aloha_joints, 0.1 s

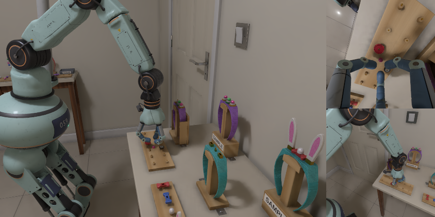R joints 12 43 100 3 29 -29, 482 -105 43, 1 0 -100, 97 24 1, 20, tips 0 -18 132, 16 9 132, -15 9 132. Torso joints 279. Base. Camera 596 -917 526, -8 92 -39, 100 9 -1
[0.204, 0.742, 1.752, 0.059, 0.508, -0.499, 0.14, 0.000, -0.018, 0.132, 0.016, 0.009, 0.132, -0.015, 0.009, 0.132, 0.279, 0.000, 0.000, 0.000]

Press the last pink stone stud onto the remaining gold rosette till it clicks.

[0.203, 0.750, 1.753, 0.060, 0.499, -0.499, 0.14, 0.000, -0.017, 0.132, 0.015, 0.009, 0.132, -0.016, 0.008, 0.132, 0.279, 0.000, 0.000, 0.000]
